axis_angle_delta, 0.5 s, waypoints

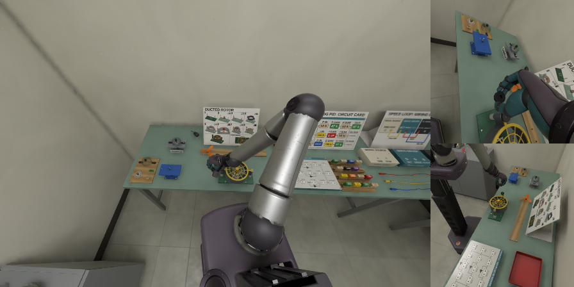R 427 79 158, -2 2 -100, 78 63 0, 21, tips 14 27 124, 24 64 125, 7 63 125, -10 43 56, -22 42 51. Base. Head -10 52. Camera 16 140 941, 61 -11 -79, -17 -99 0

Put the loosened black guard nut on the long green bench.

position: 0.5 6.3 -9.7; rotation: -0.02 0.00 -1.00 61.0; gripper: 0.7; thumb: 0.2 1.7 -0.5; index: -0.2 -0.9 -0.3; middle: 0.0 -0.8 -0.3; ring: 0.0 0.0 0.0; little: 0.0 0.0 0.0
base: -0.1 0.0 0.0
head: 0.1 -0.1
